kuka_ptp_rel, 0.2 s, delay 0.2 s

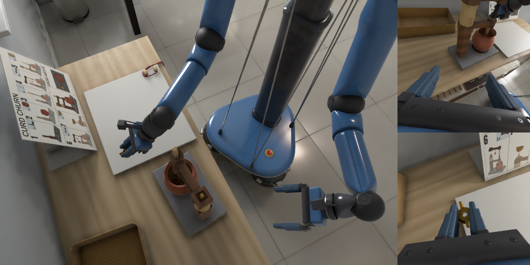R joints -9 22 68 -35 -62 -124, 683 -234 122, 55 -43 -72, -61 -79 0, 23. L joints 31 15 88 56 -98 100, 558 288 213, 42 -71 -57, -86 -50 -1, 94. Torso joints 778. Base. Camera 822 215 1054, -34 -28 -90, -61 80 -2

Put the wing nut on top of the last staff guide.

R: PTP_REL {A1 -0.61, A2 0.98, A3 6.37, A4 5.24, A5 -4.30, A6 -9.23}
R: GRIP(0.5)
L: PTP_REL {A1 0.04, A2 -0.08, A3 0.17, A4 0.03, A5 -0.06, A6 0.03}
